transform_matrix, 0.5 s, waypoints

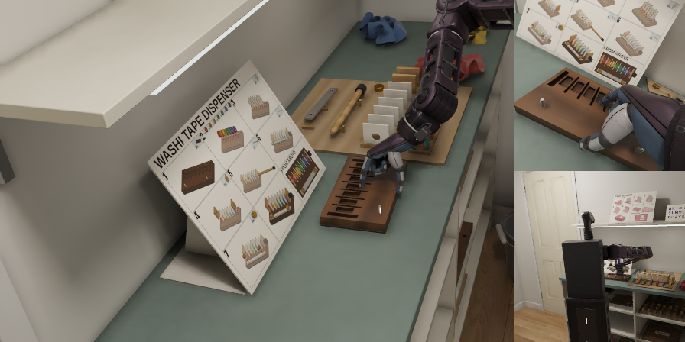R 470 -117 27, 10 31 -95, 96 -29 0, 43, tips 15 2 105, 16 79 107, 5 38 53, -8 36 47, -19 35 43. Base. Camera 488 992 785, 18 -83 -53, -98 -12 -14
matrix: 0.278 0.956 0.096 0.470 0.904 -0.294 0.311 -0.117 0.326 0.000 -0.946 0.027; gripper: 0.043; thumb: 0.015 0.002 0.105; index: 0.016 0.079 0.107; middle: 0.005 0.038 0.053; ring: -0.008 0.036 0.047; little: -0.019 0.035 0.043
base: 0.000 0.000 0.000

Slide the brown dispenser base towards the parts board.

matrix: 0.287 0.953 0.094 0.469 0.905 -0.301 0.302 -0.121 0.316 -0.002 -0.949 0.026; gripper: 0.028; thumb: 0.015 0.026 0.104; index: 0.014 0.057 0.107; middle: 0.005 0.037 0.053; ring: -0.008 0.035 0.047; little: -0.018 0.036 0.043
